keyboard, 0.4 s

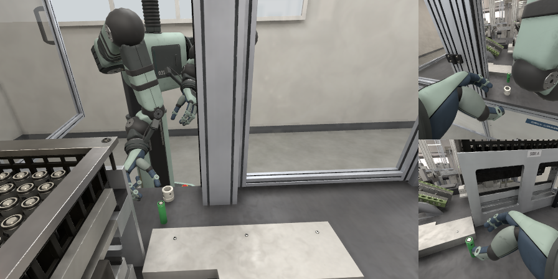R -164 356 437, 63 59 -49, -62 0 -79, 46, tips 13 10 104, 20 69 105, 5 69 105, -8 34 56. L -107 260 670, -52 73 -45, -64 2 77, 46, tips 13 -11 104, 20 -69 105, 5 -69 105, -8 -34 56. Camera 444, -1 45 89, 100 2 0

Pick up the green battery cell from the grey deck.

R> x1 L> a5 f3 s2 i1 e1
